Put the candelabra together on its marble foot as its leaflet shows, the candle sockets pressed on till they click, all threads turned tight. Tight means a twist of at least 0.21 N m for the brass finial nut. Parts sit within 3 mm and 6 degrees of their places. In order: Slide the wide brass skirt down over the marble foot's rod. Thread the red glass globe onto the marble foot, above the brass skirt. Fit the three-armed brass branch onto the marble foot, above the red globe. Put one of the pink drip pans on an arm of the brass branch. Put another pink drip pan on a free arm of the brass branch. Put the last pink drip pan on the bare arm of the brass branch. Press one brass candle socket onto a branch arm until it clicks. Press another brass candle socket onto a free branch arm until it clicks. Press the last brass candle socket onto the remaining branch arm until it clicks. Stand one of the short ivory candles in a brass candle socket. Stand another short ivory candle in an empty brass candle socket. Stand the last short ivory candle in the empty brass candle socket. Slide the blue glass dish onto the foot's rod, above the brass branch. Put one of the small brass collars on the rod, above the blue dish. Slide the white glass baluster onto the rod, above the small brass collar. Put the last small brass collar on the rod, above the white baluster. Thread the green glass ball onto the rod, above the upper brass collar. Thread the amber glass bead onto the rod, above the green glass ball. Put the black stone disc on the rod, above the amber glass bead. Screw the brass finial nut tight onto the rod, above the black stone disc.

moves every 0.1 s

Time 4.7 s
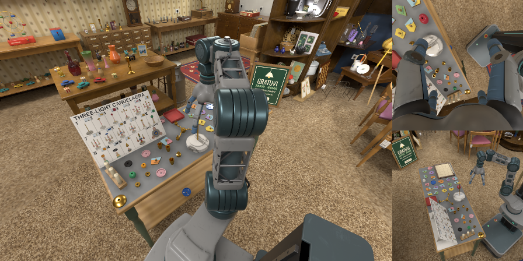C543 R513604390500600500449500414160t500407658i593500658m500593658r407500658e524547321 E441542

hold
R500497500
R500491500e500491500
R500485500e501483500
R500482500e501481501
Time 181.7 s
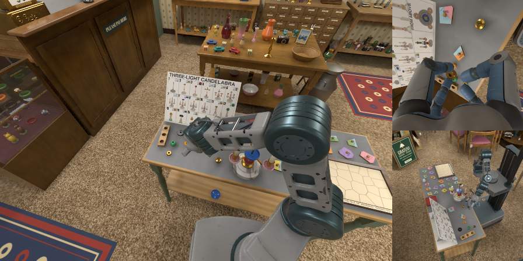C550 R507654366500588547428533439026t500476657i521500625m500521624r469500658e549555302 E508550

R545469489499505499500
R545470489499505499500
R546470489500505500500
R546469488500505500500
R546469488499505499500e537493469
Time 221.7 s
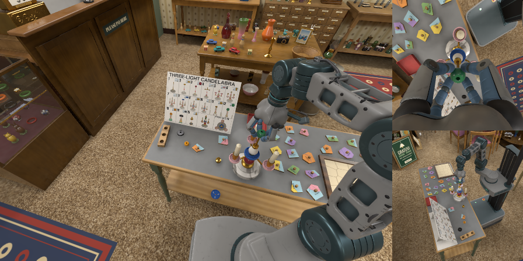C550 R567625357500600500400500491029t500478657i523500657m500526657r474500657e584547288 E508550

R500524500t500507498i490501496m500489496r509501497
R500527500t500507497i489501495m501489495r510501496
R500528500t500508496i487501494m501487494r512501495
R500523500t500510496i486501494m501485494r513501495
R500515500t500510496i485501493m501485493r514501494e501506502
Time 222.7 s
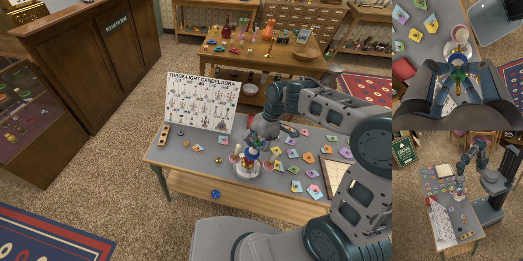C550 R567641357500600500400500491030t500478657i523500657m500526657r474500657e583549291 E508550

Ri490501496m501489496
Rm501489496
Rt500508497i488501495m501488495r511501496
Rt500506498i491500496m501491496r508500497
R500500500t500502499i497500499m500497499r503500499
Rt500499500i501500500m500501500r499500500
Rt500497500i503500500m500503500r497500500
R500499500t500495500i505500500m500505500r495500500
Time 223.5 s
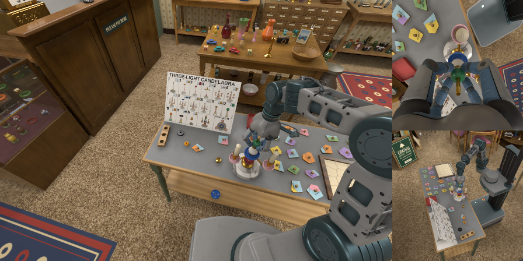C550 R567641357500600500400500491033t500476658i525500658m500528657r473500657e583549291 E508550

R500492500t500487500i512500500m500512500r488500500
R499483501t500489500i510500500m500508500r492500500
R496476504t500493500m500503500r496500500
R492475510
R483486520500499500500
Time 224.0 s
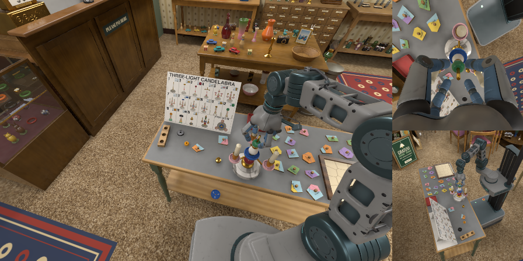C550 R566631359500600500400500491053t500464658i536500658m500536657r464500657e583548291 E508550

R475501530500498500500
R470515536
R469524536500499500500
R468528534500498500500
R467529532
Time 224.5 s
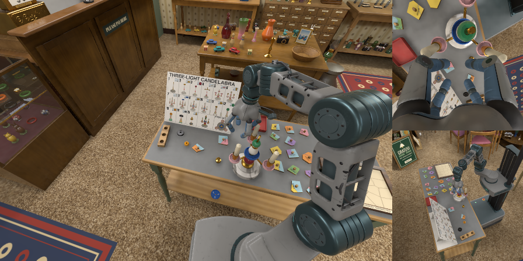C550 R552637374500600500401500489053t500464658i536500658m500536657r464500657e574555310 E508550

R465531529501498500500
R463531525
R460531520501499500500
R458531517501499500500
R457532513501498500500
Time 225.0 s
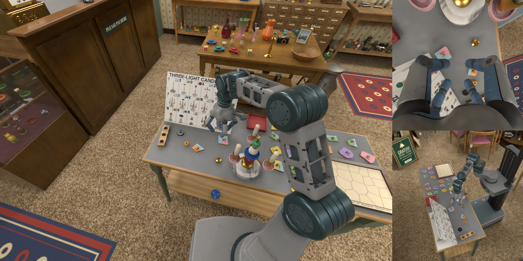C550 R530655388500600499401500486053t500464658i536500658m500536657r464500657e559565328 E508550

R457531510
R456530508501498500500e471522516
R455530505e470525515
R454530502501498501500
R455529501
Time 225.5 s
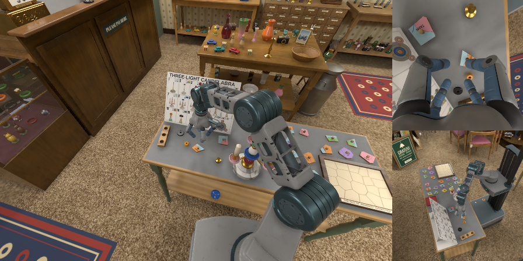C550 R507672391500600499401500483053t500464658i536500658m500536657r464500657e543577337 E508550

R459526500
R465522500501499500500
R475516499
R484511499
R492505500
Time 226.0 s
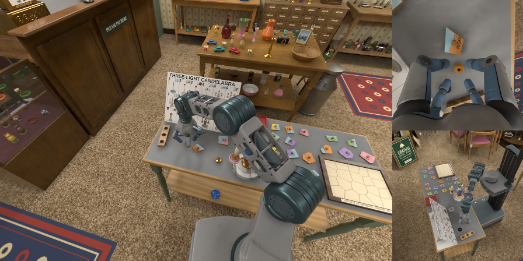C550 R491682391501600500402501482053t500464658i536500658m500536657r464500657e531585341 E508550

hold
hold
hold
hold
R500508499t500505500i495500500m500496501r504500501
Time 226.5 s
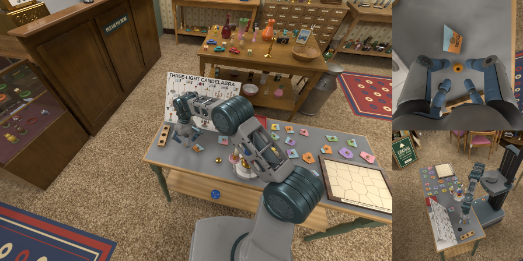C550 R490683391500600500402500481053t500464658i536500658m500536657r464500657e530585341 E508550

R500516499500499500500
R500519500t500505500i495500500m500496500r505500500
R500515500t500505500i495500500m500494500r506500500
R501508500t500505500i495500500m500494500r506500500
R500503500t500505500i495500500m500495500r505500500
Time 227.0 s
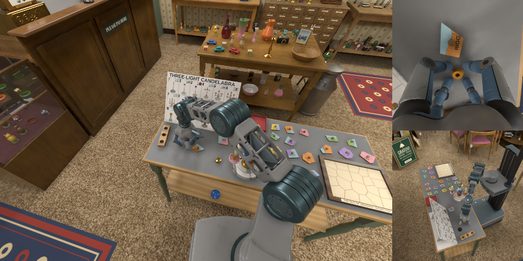C550 R490690391500600500402500481038t500472658i529500658m500529658r471500658e529589342 E508550

Rt500505500i495500500m500495500r506500500
Rt500505500i495500500m500495500r506500500
Rt500505500i495500500m500495500r506500500
Rt500505500i495500500m500495500r506500500
Rt500506500i495500500m500495500r506500500
